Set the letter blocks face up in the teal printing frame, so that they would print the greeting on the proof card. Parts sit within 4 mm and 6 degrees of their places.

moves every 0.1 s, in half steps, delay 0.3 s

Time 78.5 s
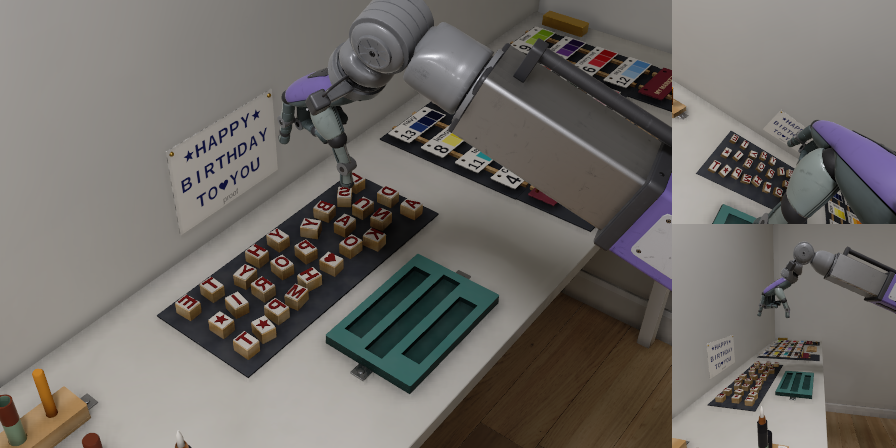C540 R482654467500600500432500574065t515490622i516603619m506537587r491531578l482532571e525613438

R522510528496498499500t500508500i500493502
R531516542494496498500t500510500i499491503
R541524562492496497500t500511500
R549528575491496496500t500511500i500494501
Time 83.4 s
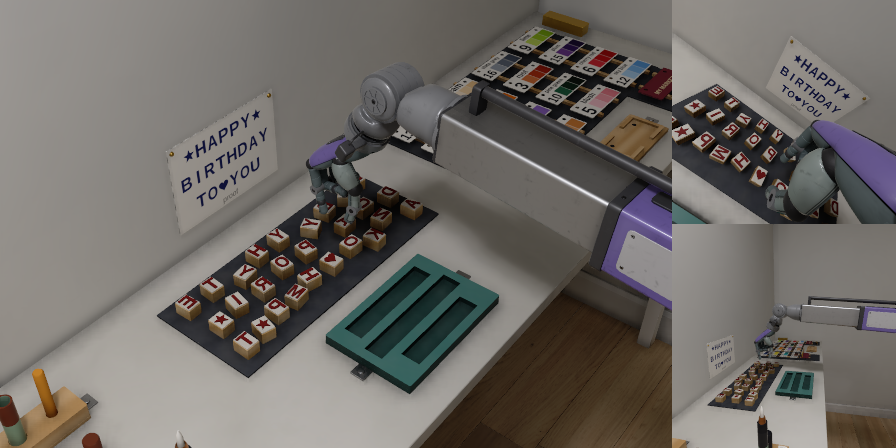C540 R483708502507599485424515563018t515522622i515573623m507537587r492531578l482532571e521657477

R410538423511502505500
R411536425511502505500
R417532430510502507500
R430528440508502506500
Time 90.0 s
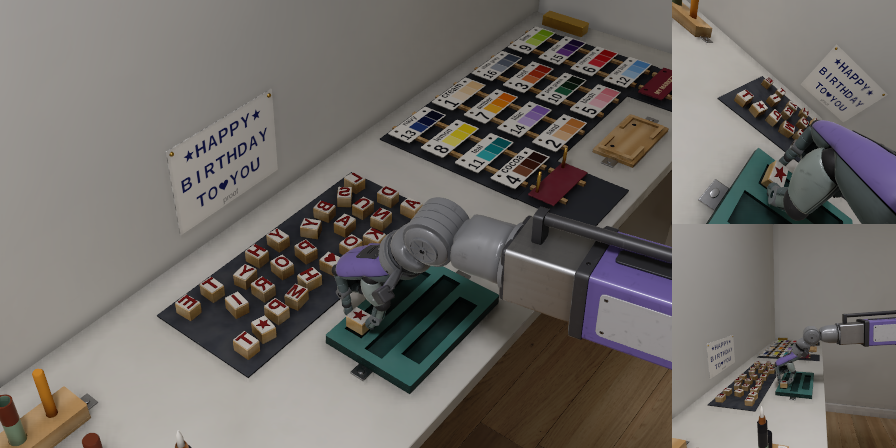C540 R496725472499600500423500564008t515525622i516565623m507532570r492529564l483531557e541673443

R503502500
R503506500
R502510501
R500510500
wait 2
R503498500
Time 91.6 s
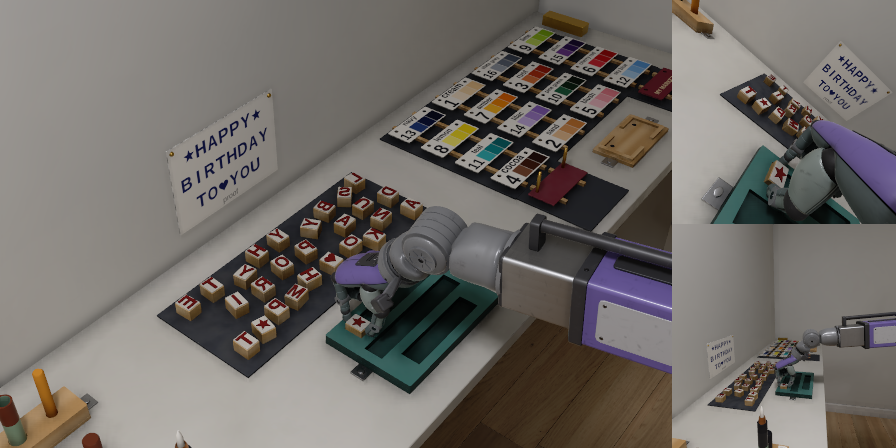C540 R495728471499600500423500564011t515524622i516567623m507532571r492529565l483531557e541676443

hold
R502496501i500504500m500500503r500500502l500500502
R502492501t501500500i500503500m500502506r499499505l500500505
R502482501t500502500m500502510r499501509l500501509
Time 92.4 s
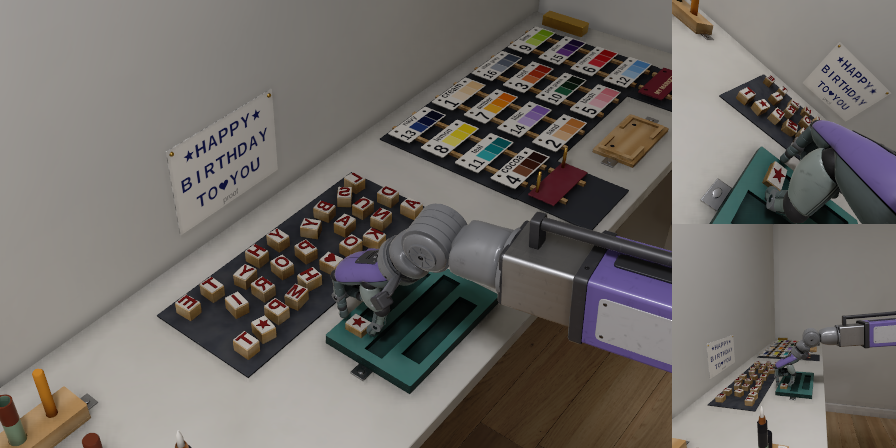C540 R495726471500600500423500564017t515521622i515573623m507534579r492529572l482531564e541674443

R454486578500502500500m499501503r500501502l500501502
R445496589500504500500m500501502r499501502l500501502
R441498595500504500500m500501501
R441498595500504500500
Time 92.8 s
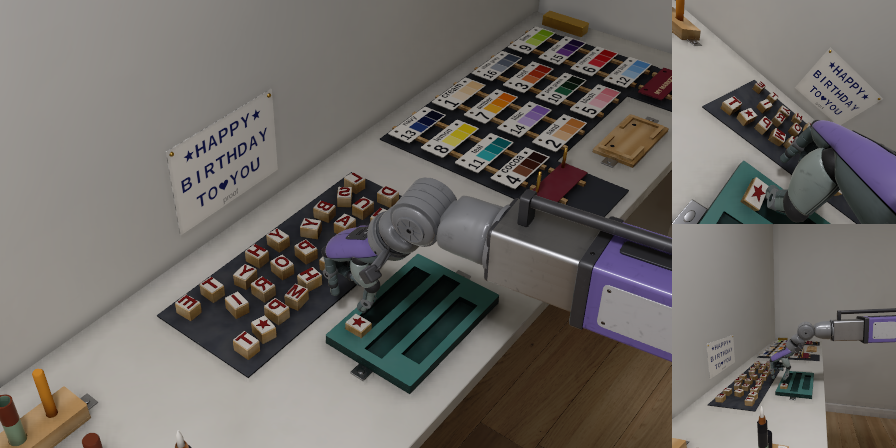C540 R490721480500600500424500565017t515522622i515573623m506535586r492530576l482532569e534670451

R441498595
R442498597502504501500
R444498595502504501500
R445502589502504501500
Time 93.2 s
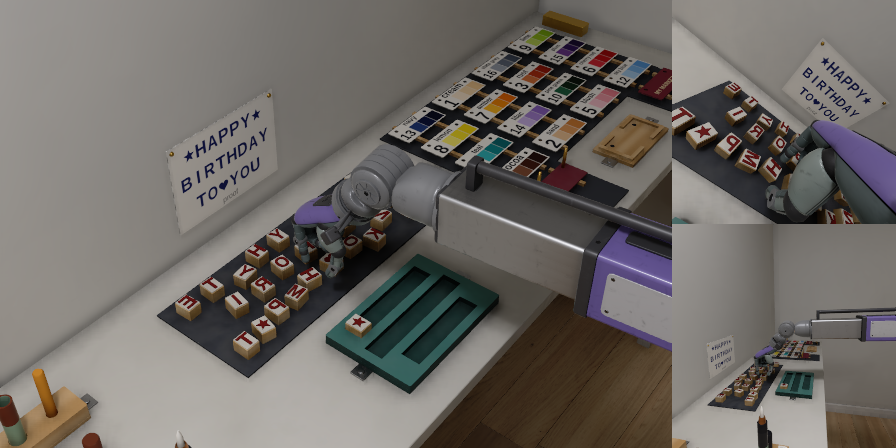C540 R478721499501600499426501567018t515522622i515573623m506536587r491531578l481532570e521670468

R454506578502504501500
R466510557
R480510535
R490508517
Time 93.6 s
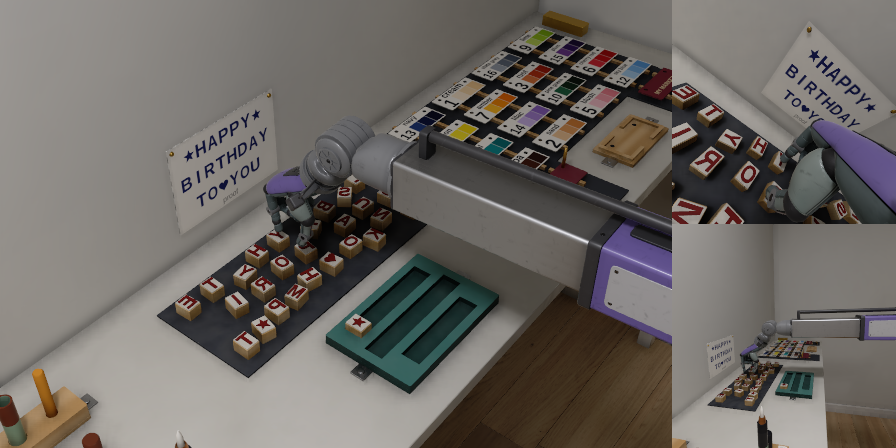C540 R467722516501600499427501569018t515522622i515573623m506536587r491531578l481532570e509670484

hold
hold
hold
R503510500500502500500
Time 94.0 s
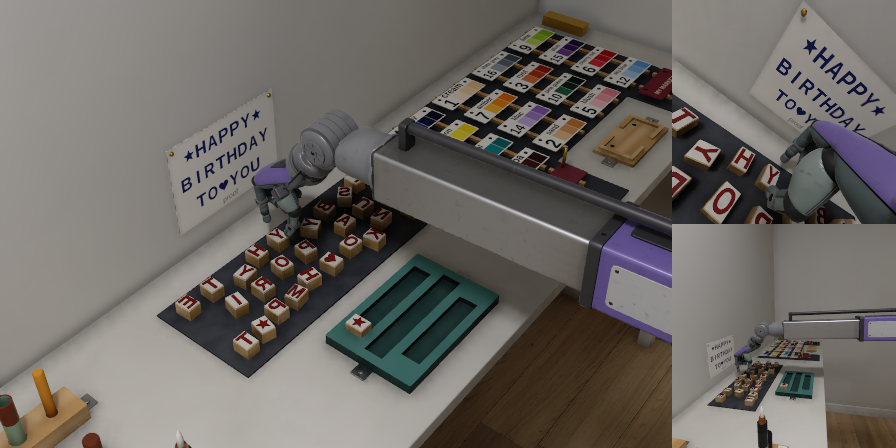C540 R464724521500600500428500569018t515522622i515573623m506536587r491531578l481532570e506672489

R501524498
R500530500500502500500
R500524500
R503514500
hold
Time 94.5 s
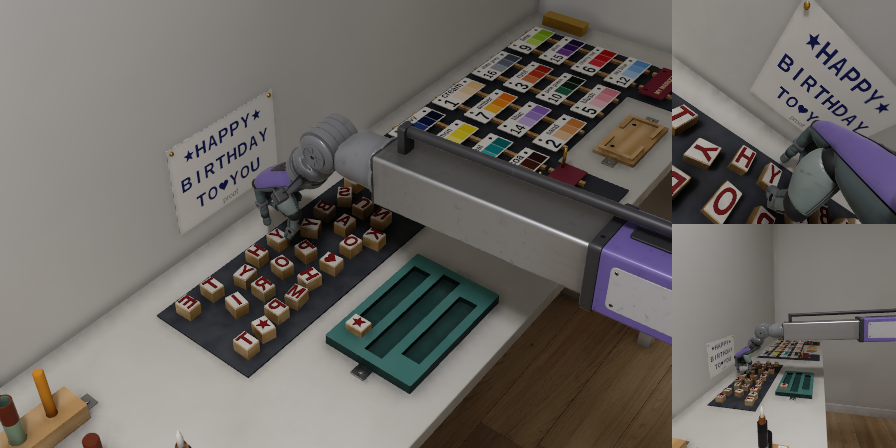C540 R464727521501600500428501570018t515522622i515573623m506536587r491531578l481532570e506675488

hold
hold
Rt500503500i500495500
Rt500505500i500493500
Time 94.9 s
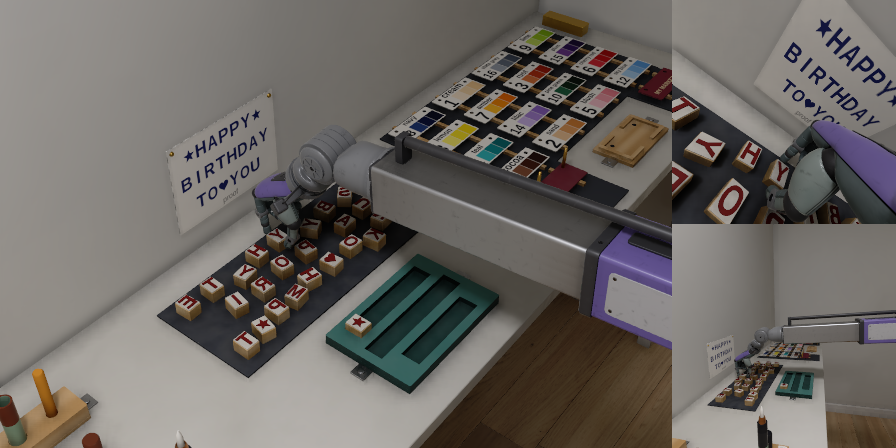C540 R464730521501600500428500570018t515522622i515573623m506536587r491531578l481532570e506677488

hold
Rt500504500i500494499
Rt500502499i500496499
Rt500507498i501492499m500499498r500500498l501500499
Rt501512496i502488498m500498496r501499496l502499496
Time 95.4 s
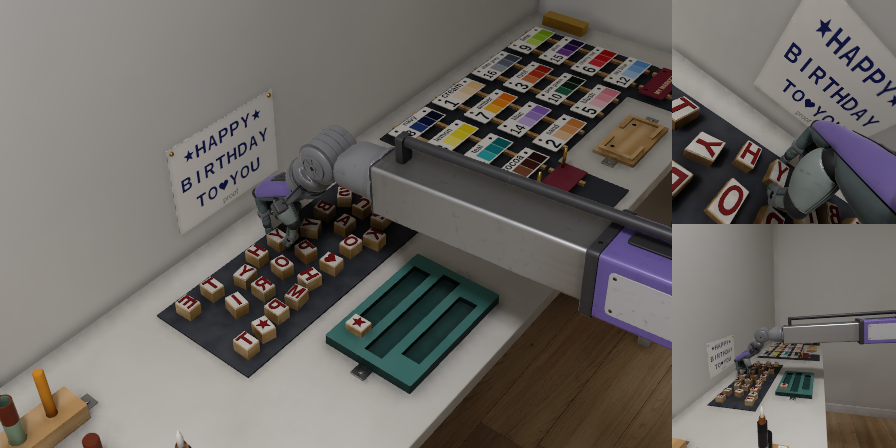C540 R464730521501600500428500570012t515525622i515568623m506536587r491531578l481532570e506677488

Rt501513497m500498496
R503494500i502487498m500498496r500499496l502500496
R503486500t501512497m500498496r500499496l502500496
R504470498m500498496r500499496
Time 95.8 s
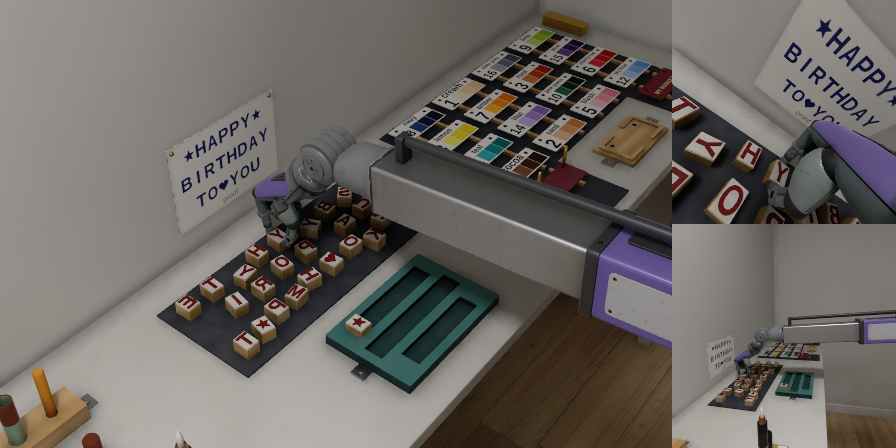C540 R464730521501600500428500570010t515526622i515566623m506535584r492531576l482532568e506677488

R505452496i501489498m501499496r500499496l501499496
R520446480m501499496r500499496l500499496
R541454451499498502500m500499496r500499496l500499496
R562470424499496502500m500499496r500499496l500500497
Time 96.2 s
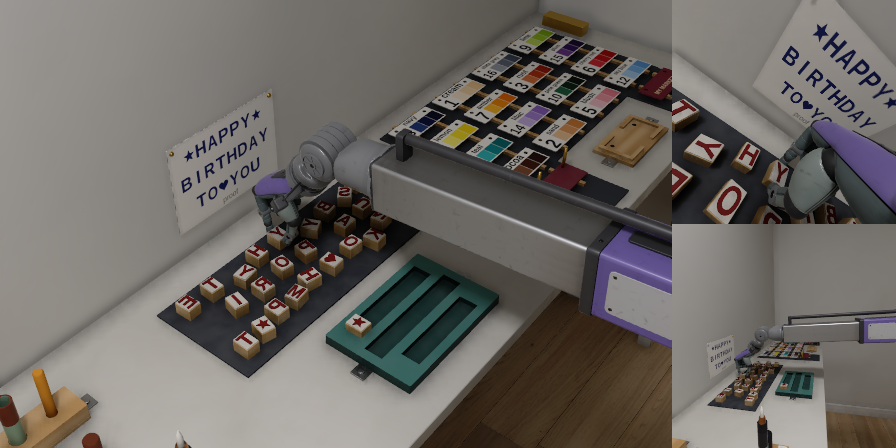C540 R464726520501600500428500570009t515525622i516565623m506533580r492529572l484531563e506673488

R575484411500496500500m500499496r500499496
R578494406500496500500
R580498403500496500500m500500497r500500497l500501499
R580498403500494500500
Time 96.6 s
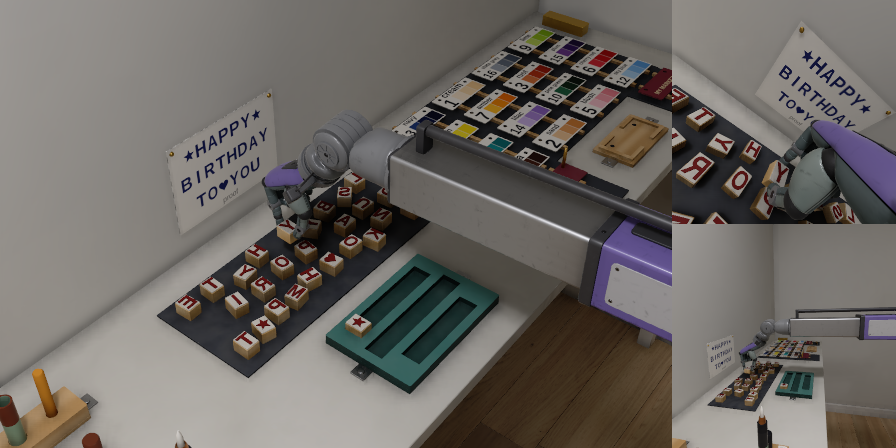C540 R472719510500600500427500569008t515525622i515565623m507532575r492528567l483530558e517668477

R580498403498494499500
R576502409498494499500m500501498r500501498
R569506419
R553510437
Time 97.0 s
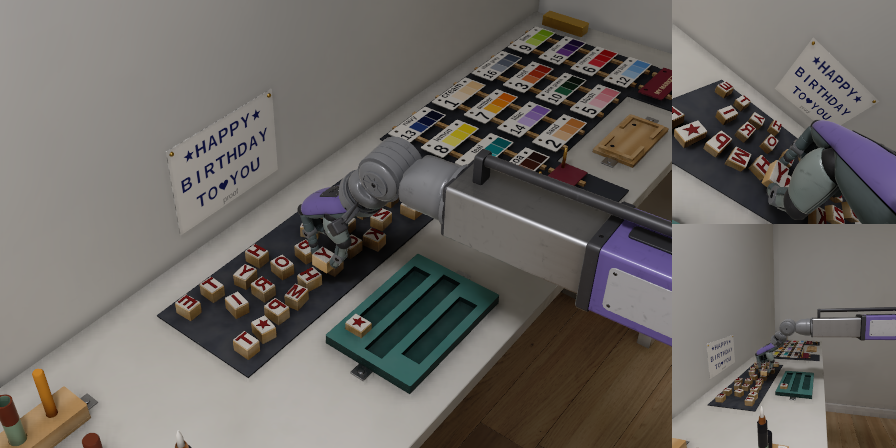C540 R487719492499600501425499566008t515525622i515565623m507532572r492528565l483531557e533668459

R535512459498498499500
R518512479
hold
R503500500
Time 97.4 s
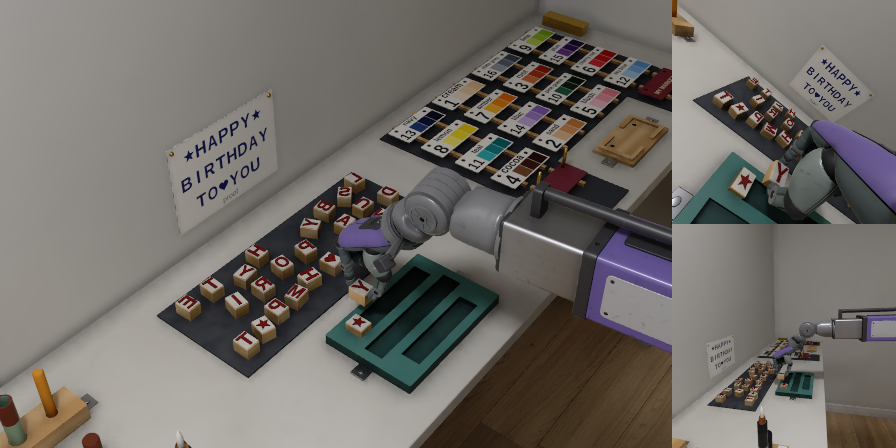C540 R498720478500600500424499565008t515525622i515565623m507532570r492529564l483531556e544669447

hold
hold
R502510501
R500520503
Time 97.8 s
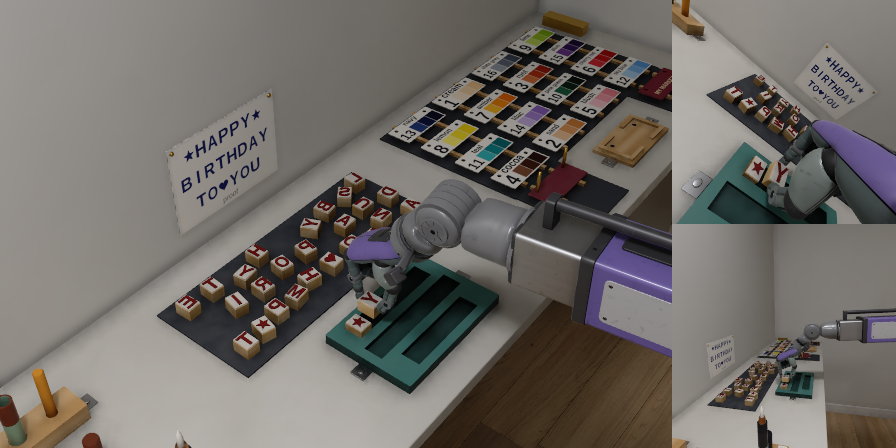C540 R500721476500600500423500564008t515525622i515565623m507533570r492529564l483531556e544670447

R500524503500498500500
R500520503
R500516500
R501512498
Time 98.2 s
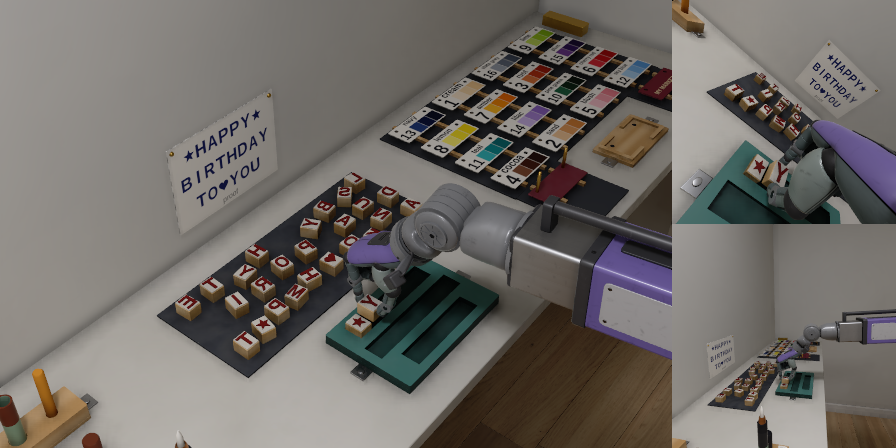C540 R499725476500600500423500564008t515525622i515565623m507533570r492529564l483531556e544673447

R501506498
hold
hold
hold
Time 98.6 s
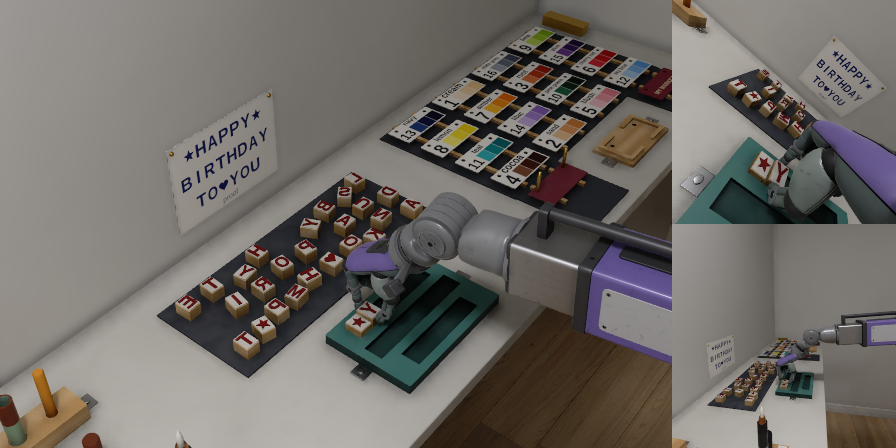C540 R499728476500600500423500564008t515525622i515565623m507533570r492529564l483531556e544675447

R501502498t501507498i501495499
R500506497t500501500i500501500r500500501
Rt500499500r500500501
Rr500500499
Rt500499500i499500500r500500499
Rt500499500i500501500m500500501r499500500
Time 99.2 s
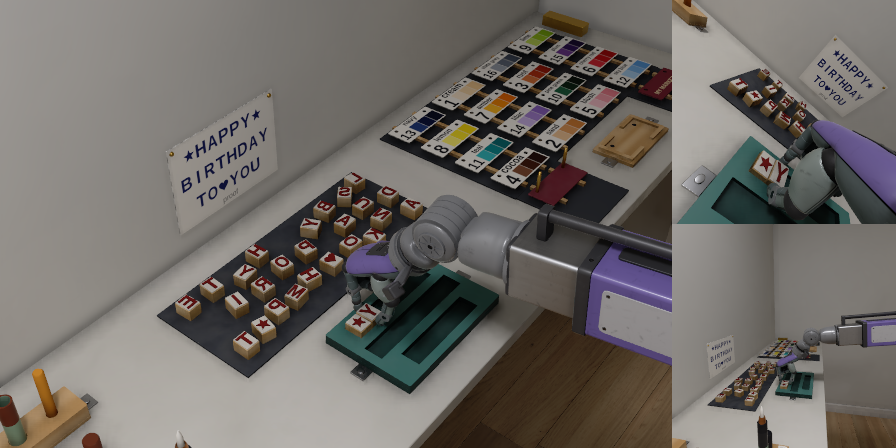C540 R499728476500600500423500564010t515525622i515567623m507533570r492529565l483531557e543676447

Rt500495500i500505500m500500502r500500501l500500501
Rt500496500i500506500m500500506r500500505l500499505
R503496500t500498500m500500508r500502509l500500509
R503490500t500501500i500502500m499502510l500500506
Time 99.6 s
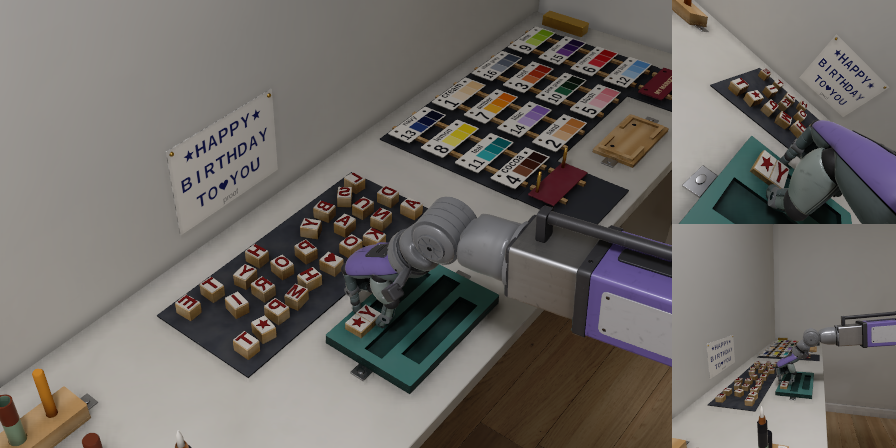C540 R499729476500600500423500564012t515523622i515568623m507532570r492529565l483531557e543676447

R502478501t500502500m499502506r499501505l500501508
R499466502m500501504r499501503l500501506
R482462504m500501503r499501503l500500502
R459464505500502500500m500501503r500501503l500501502
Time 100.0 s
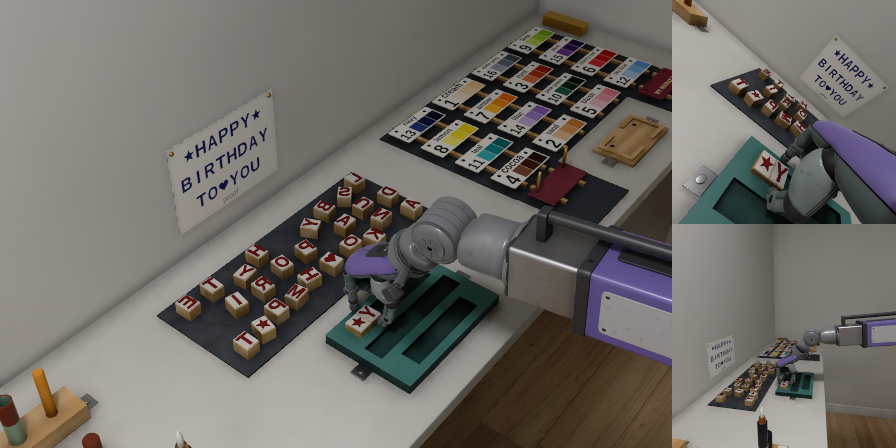C540 R499728476500600500423500564018t515520622i515573623m507533580r492530573l483531564e543675447

R431478510m500501503l500501502
R412488513502504501500m500501503r500500501
R399498513m500501503l500500502
R402502513499504502500m500501502
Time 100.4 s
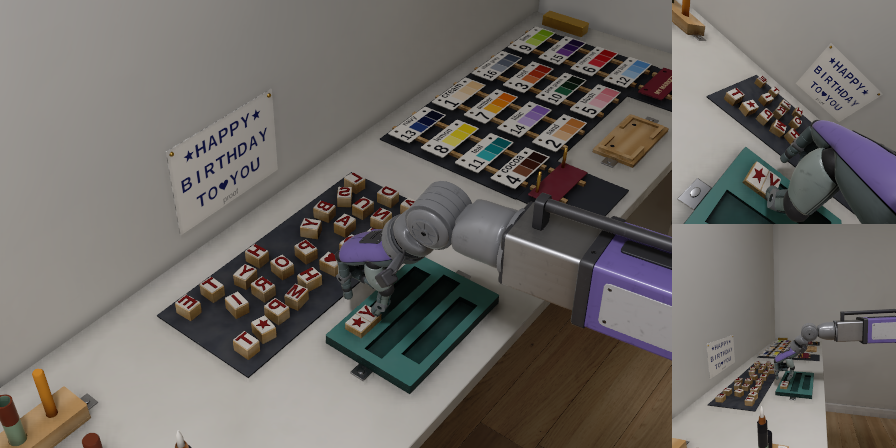C540 R494721477500600500423500564017t515522622i515573623m506535584r491531577l482532568e537670448

R411506510l500500501
R429508510
R453508508502502501500
R473508503
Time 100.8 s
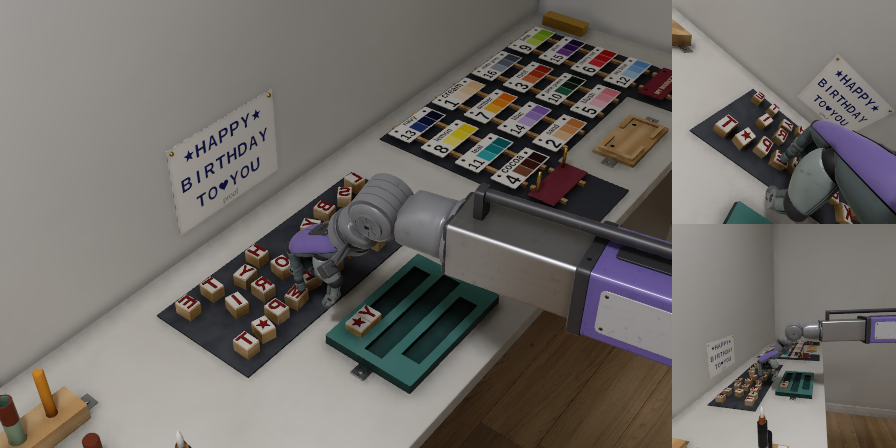C540 R475721479501600499425501566018t515522622i515573623m507536587r491531579l482532570e518670451

R490506500
hold
hold
hold
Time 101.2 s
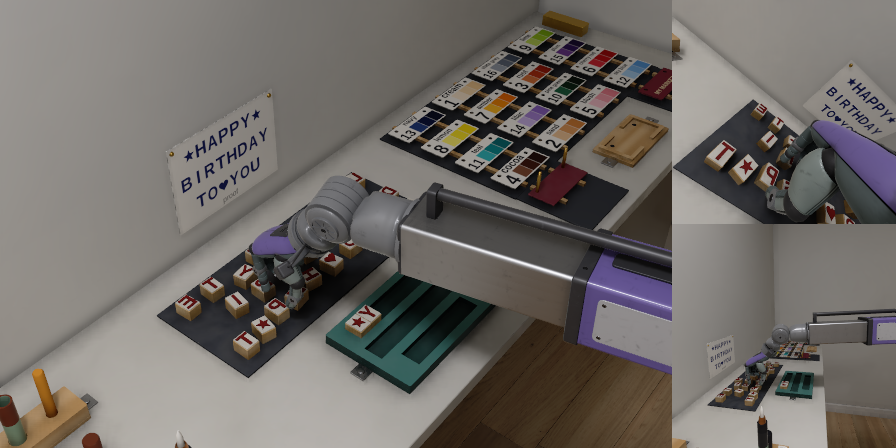C540 R466723480500600500426500567018t515522622i515573623m507536587r491531579l482532570e511672452

R504510501
R504524501500502500500
R504530501
R503524500
R503514500
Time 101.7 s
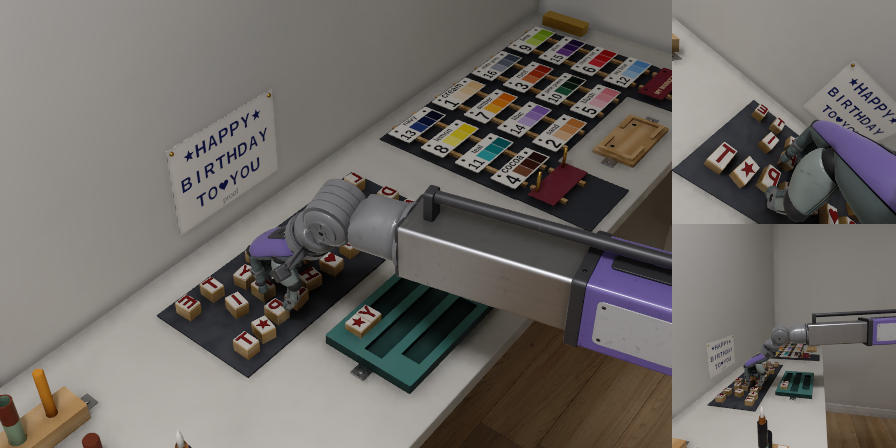C540 R466725480500600500426500567018t515522622i515573623m507536587r491531579l482532570e511674452

hold
hold
hold
Rt500504500i500494500
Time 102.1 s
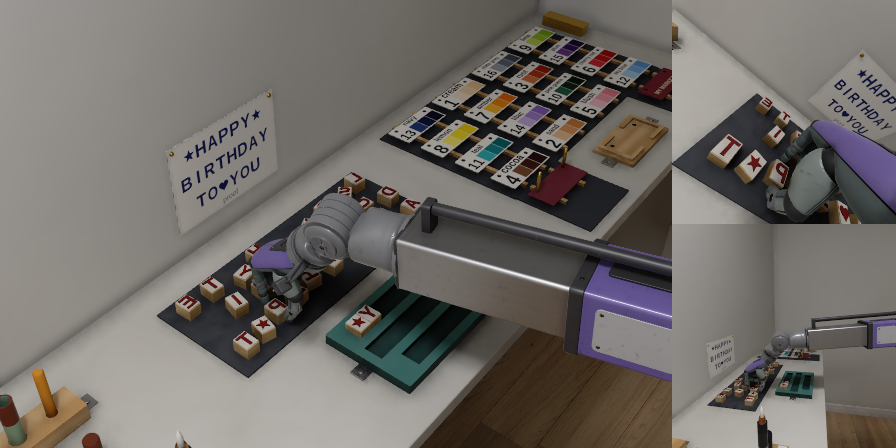C540 R466730480500600500426500567018t515522622i515573623m507536587r491531579l482532570e511677452

Rt500505500i500492500
Rt500505500
Rt500505500i500494499
Rt500504499m500500499r500500499
Rt501509497i501491498m500499497r500499496l501500498
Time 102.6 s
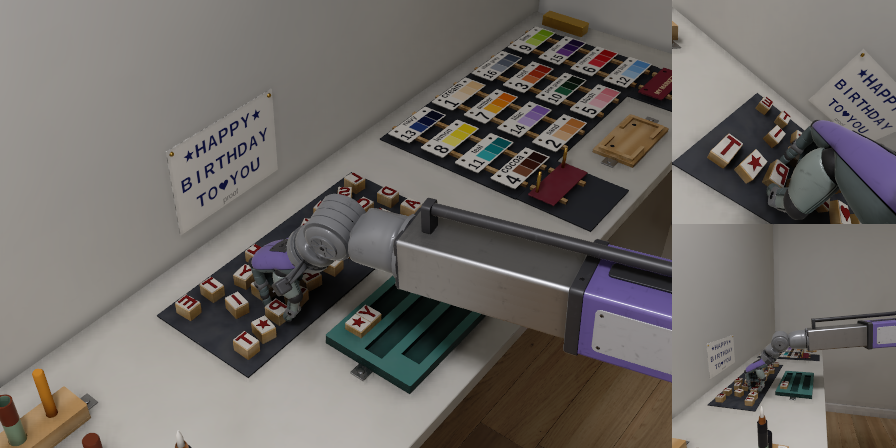C540 R466730480500600500426500567012t515525622i515567623m507536587r491531579l482532570e511677452

Rt502513496i502488498m500498496l501499496
Rm500498496r500499496l502499496
R502494501t501512497m500498496r500499496l502499496
R502488501m500498496r500499496l501500496
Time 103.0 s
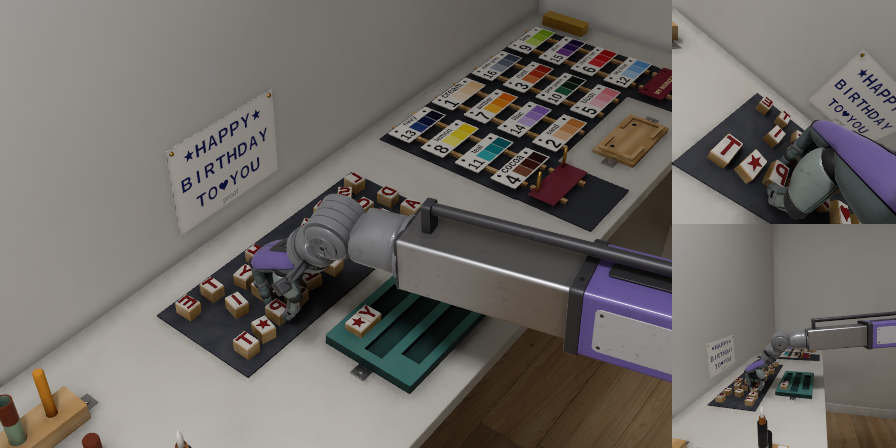C540 R466730480500600500426500567010t515526622i515566623m507535585r491531576l482532568e511677452

R503474500m500499496r500499496l501499496
R504460501m500499496r500499496l501499496
R520452500m500499496r500499496l501500496
R546454501500498500500m500499496r500499496
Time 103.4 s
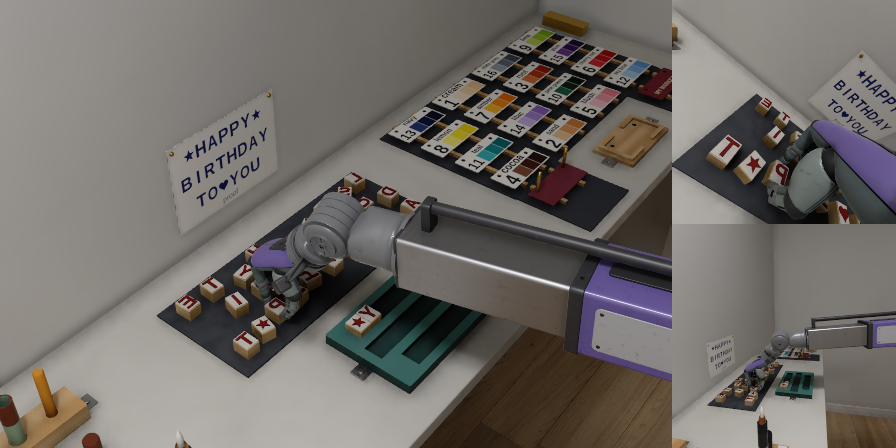C540 R466728480500600500426500567008t515526622i516566623m507533580r492530572l484531563e511675452

R579464500m500499496r500499496
R599478500500496500500m500499496r500500496l500500498
R610490501499496502500
R612498502500496500500m500500497r500500497
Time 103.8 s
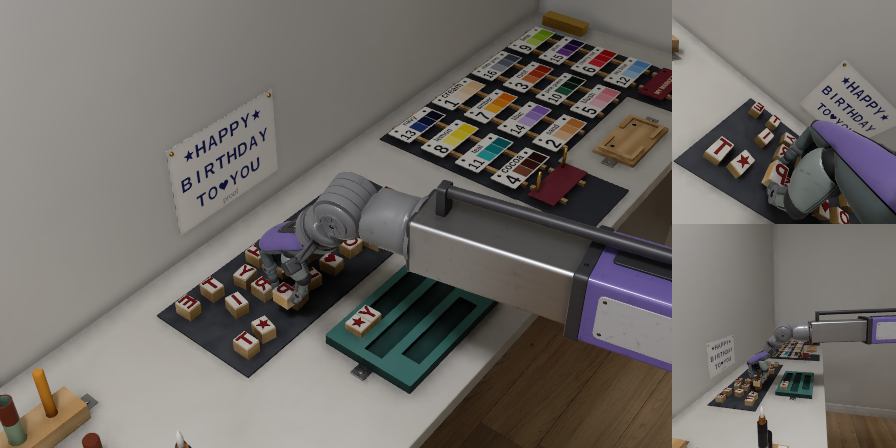C540 R473720480500600500426500567008t515526622i516566623m507532575r492528568l484531558e518669452

R605502502500496500500
R590506501m500501498r500500497l500501500
R568510502
R543512502
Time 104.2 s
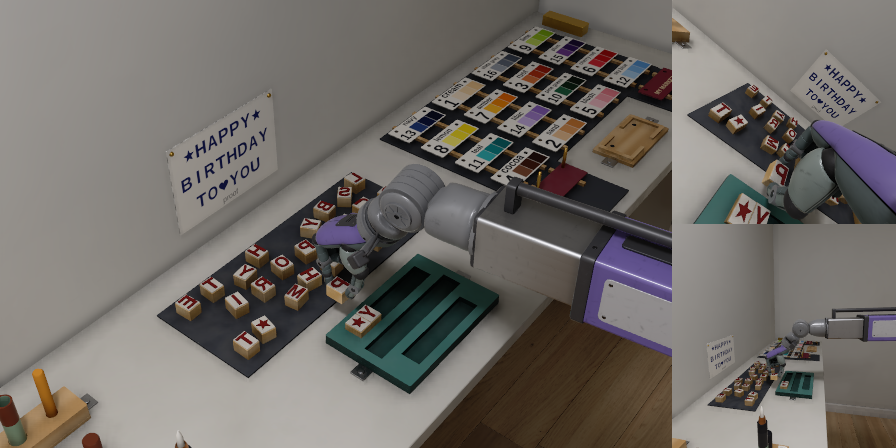C540 R494719480500600500424500565008t515526622i516566623m507532571r492528566l484530556e538668451

R523508499500498500500
R510504500
hold
hold
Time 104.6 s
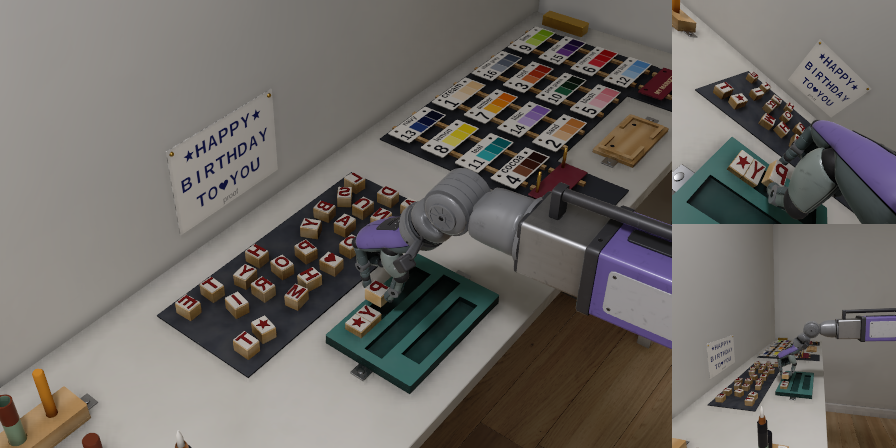C540 R503721481499600500423500564008t515526622i516566623m507532570r492528564l483531556e547670451

hold
R500508500
R499520502
R500524503
R502520501
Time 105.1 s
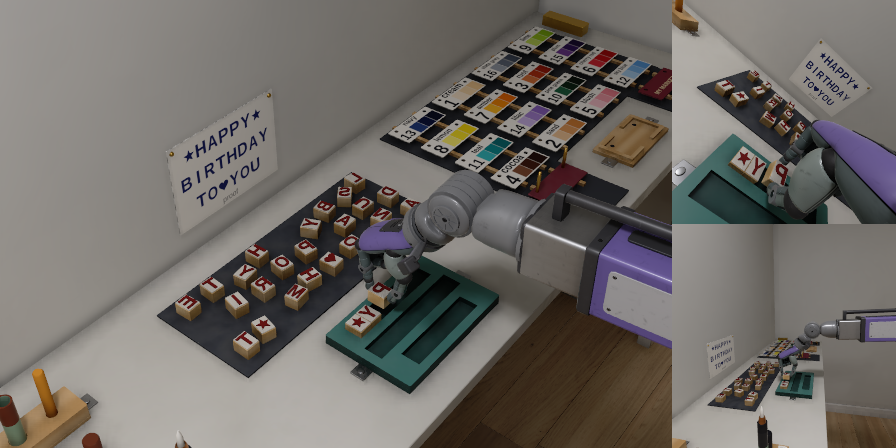C540 R504721481499600500423500564008t515526622i516566623m507532570r492528564l483531556e548671451

R501516498
R501514498
hold
hold
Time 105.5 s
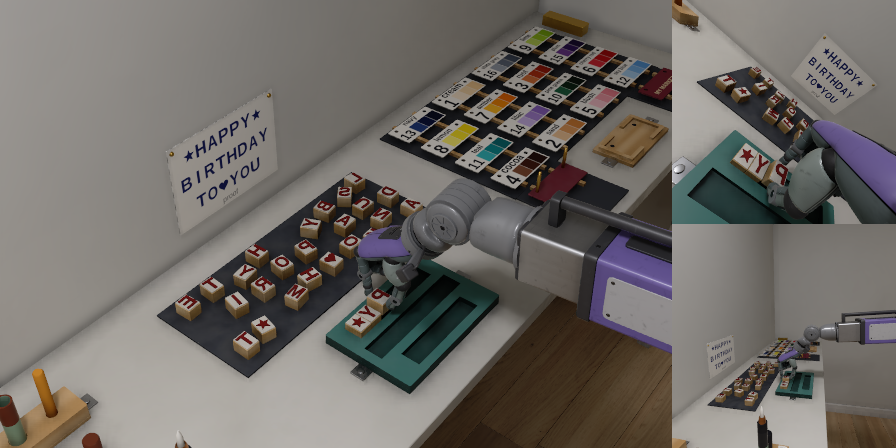C540 R503726481499600500423500564008t515526622i516566623m507532570r492528564l483531556e547674451

hold
R501502498t501509497i501492498
R500506497t500503499i500497499r500500499
Rt500499500i500499500r500500501
Ri500501500r499500500
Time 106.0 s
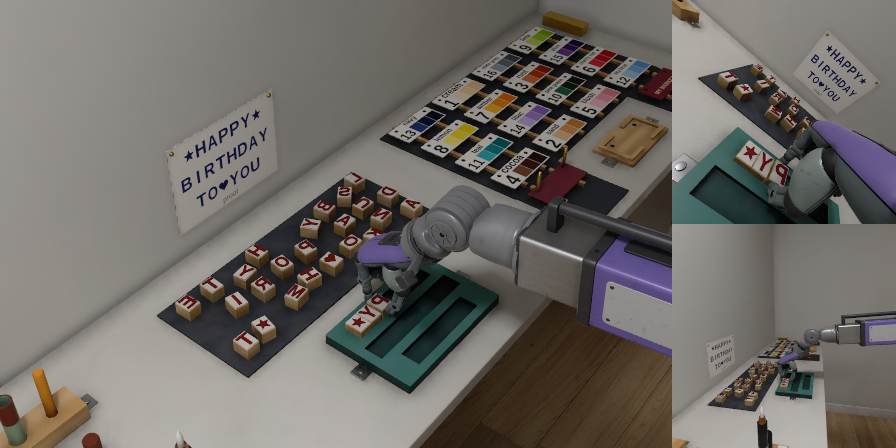C540 R503728481499600500423500564008t515526622i516566623m507532570r492528564l483531556e547675451

Rt500499500r500500499
Rt500499500i500501500r500500499
Rt500497500i500502500
Rt500496500i500505500m500500504r500500503l500499504
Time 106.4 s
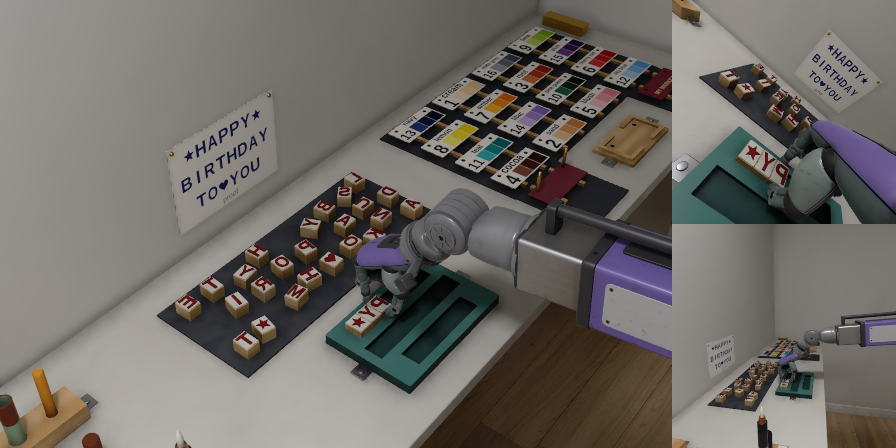C540 R503728480499600500423500564011t515524622i515568623m507532570r492528565l483531556e547676451

R502496501t500497500m500501507r500501506l499500505
R502488501t500499500m500500509r500501505l499500509
R503474500t500501500m500502509r499503506l500500505
R499462504r499502507l500501509
R482460524500504500500m499503506
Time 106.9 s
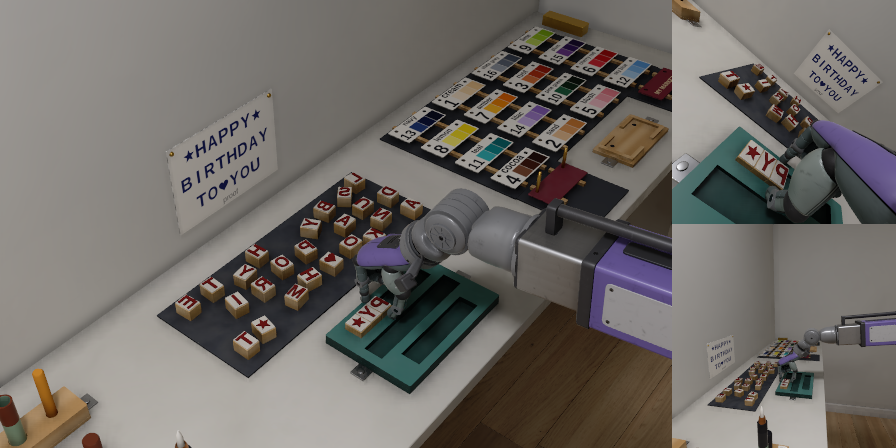C540 R503728480499600500423500564017t515521622i516572623m507533575r492529569l483531560e547676451

R459468549500508500500m499503504r500501503
R439482574500512500500m500501503r500500501
R427492590500514500500m500501502l500501502
R424498595500514500500
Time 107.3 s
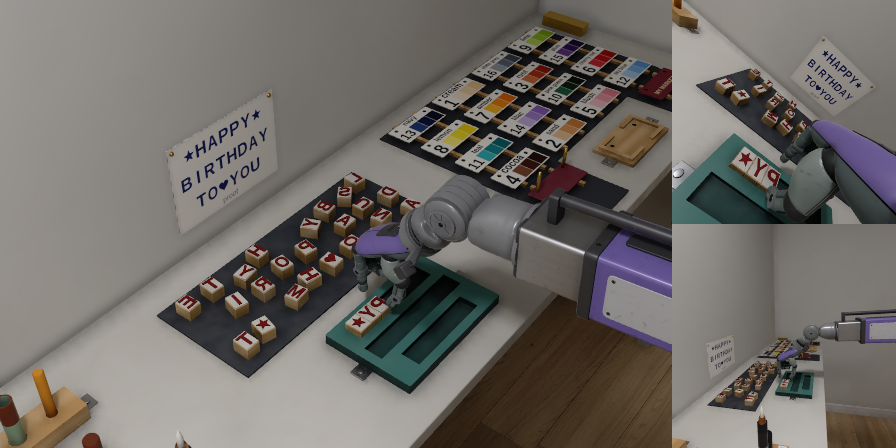C540 R501722483500600500424500565017t515521622i515573623m506535584r491531577l482531569e543670454

R422500594500514500500
R431504586502514501500
R439508574502512501500
R458512551502508501500
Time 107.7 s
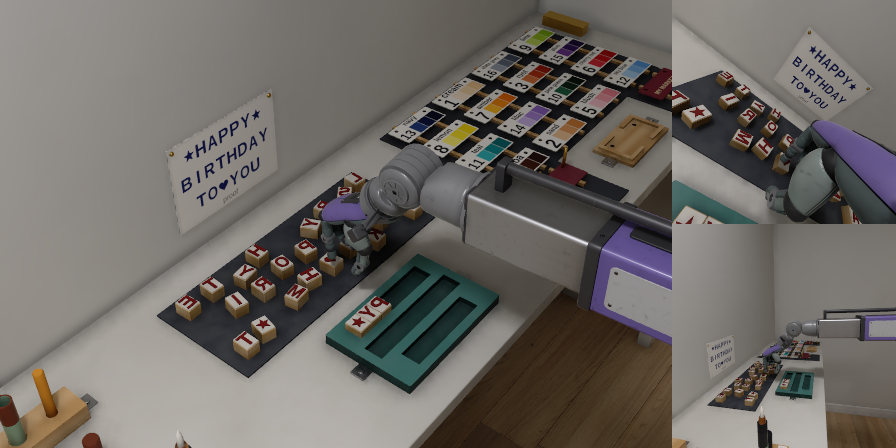C540 R487721500500600499430501571018t515522622i515573623m506536586r491531578l482532570e527669469

R475512531
R491508513502502501500
R499502504
hold
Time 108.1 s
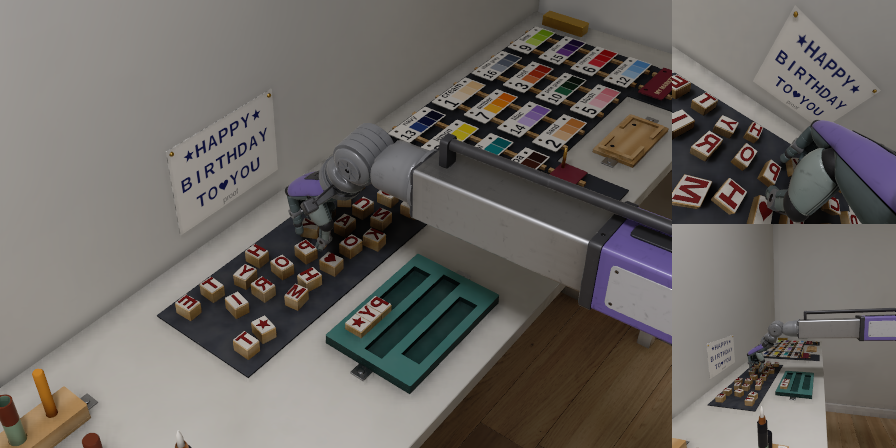C540 R476723513500600499435501576018t515522622i515573623m506536586r491531578l482532570e516672479

hold
R503510500500502500500
R504524498
R504530498
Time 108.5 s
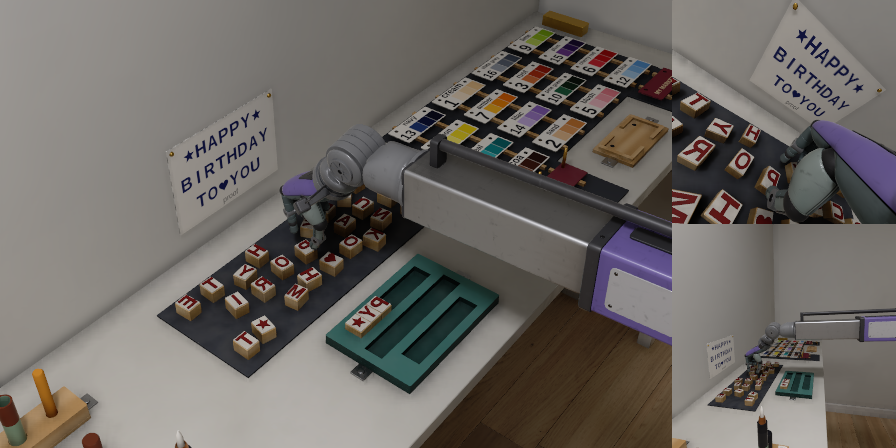C540 R475724514500600500435500576018t515522622i515573623m506536586r491531578l482532570e516672479

R503524500
R503514500
hold
R503498500
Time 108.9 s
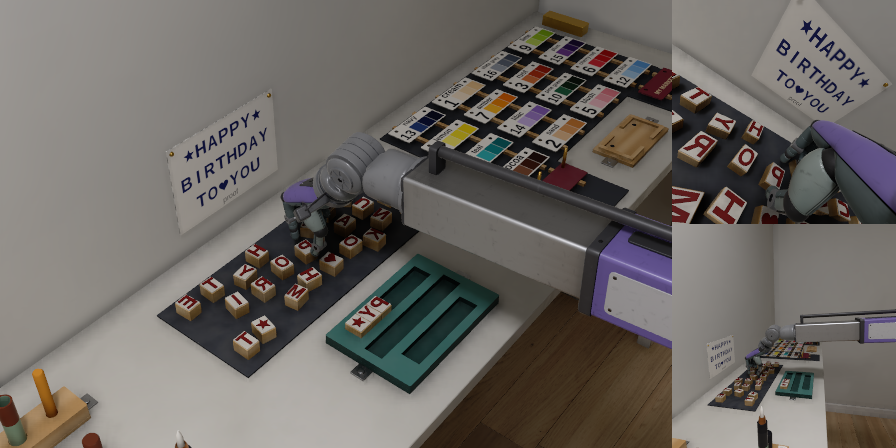C540 R475728513500600500436500577018t515522622i515573623m506536586r491531578l482532570e515676479

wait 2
Rt500504500i500491499
Rt500505500i500490499
Rt500505500
Rt500501500i500501500
